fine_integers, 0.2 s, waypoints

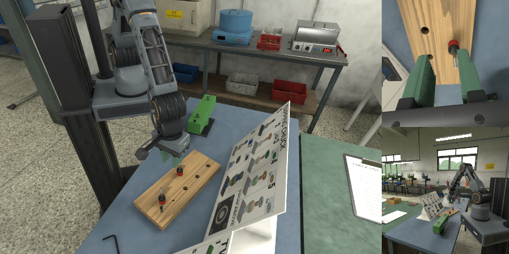R 148 -443 153, 0 0 -100, -68 73 0, 28. Base. Camera 80 -898 645, 21 75 -63, 97 -26 1
14807,-44336,15302,-11475,29236,40,2843,0,0,0

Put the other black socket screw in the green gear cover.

12363,-48266,15278,-15002,27589,65,2843,-2,-2,-3
